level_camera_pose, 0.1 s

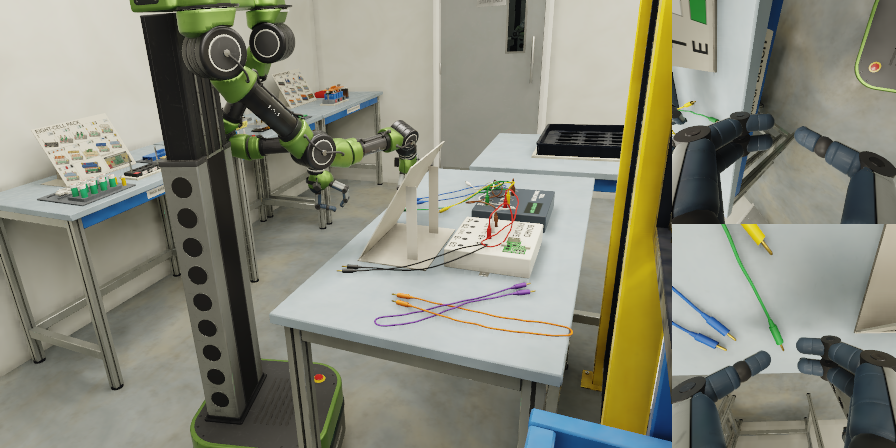R 204 585 1726, -4 100 0, -37 -2 -93, 25, tips 0 -22 130, 12 20 131, -12 20 130. L -29 604 1701, 53 84 -11, -83 54 17, 20, tips 0 19 130, 12 -18 131, -12 -18 131. Base. Camera 1505, -3 36 93, 100 7 0
R551646681496600500463498407025t500500500i500500500m500500500 L493651675553584489417554517020t500500500i500500500m500500500 B500500500

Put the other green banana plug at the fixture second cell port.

R553649684495600502461500408025 L493651675553584489418554517020t500501500
